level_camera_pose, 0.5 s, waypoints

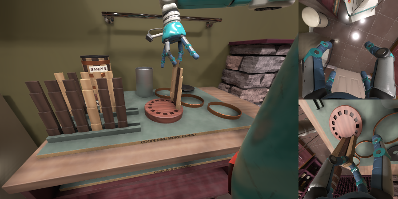R 104 40 415, 18 96 -19, 80 -3 60, 2, tips 0 -8 122, 76 0 122, 0 7 122, -82 0 119. L -420 -26 -187, 0 100 1, 96 0 -28, 102, tips 0 58 123, 58 0 123, 0 -58 123, -58 0 123. Base. Head -46 26. Camera 255, 0 43 90, 100 0 0
R526510354518596481580497560002t500500500i500500500m500500500r500500500 L395493203500600501596500472102t500500500i500500500m500500500r500500500 B500500500 E500500

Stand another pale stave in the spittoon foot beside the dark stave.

R526512353518596481580497560000t500519485i501500500m500471476r497500498 Li500500501m500500501r500500501
